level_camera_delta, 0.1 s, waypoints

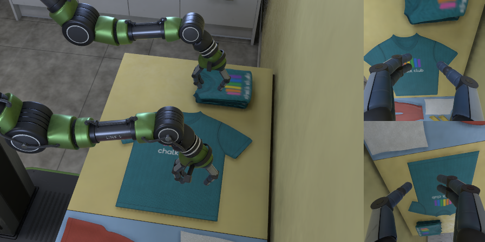R 39 1030 630, 0 100 0, -97 0 22, 50, tips 0 -34 146, 12 33 146, -12 33 146. L 99 1030 1003, 0 100 0, 95 0 -31, 50, tips 0 34 145, 12 -33 147, -12 -33 147. Base. Camera 1994, 0 77 63, 100 0 0

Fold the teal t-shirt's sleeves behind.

R500519500500500500499t500500500i500500500m500500500 L500518500500501500499t500500500i500500500m500500500 B500501500
